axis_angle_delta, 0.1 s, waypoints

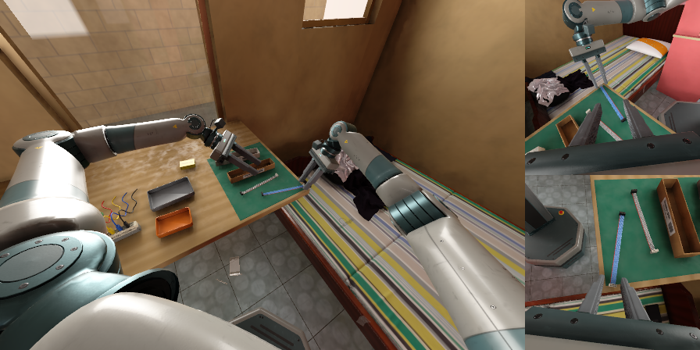R 678 88 23, -26 32 -91, 77 64 1, 36. L 575 270 136, 22 -78 -59, -96 -28 0, 48. Camera 130 37 590, 64 30 -70, 42 -91 0

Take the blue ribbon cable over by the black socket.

right position: 0.0 0.0 -0.6; rotation: 0.86 0.01 -0.52 0.2
left position: 0.0 0.0 0.0
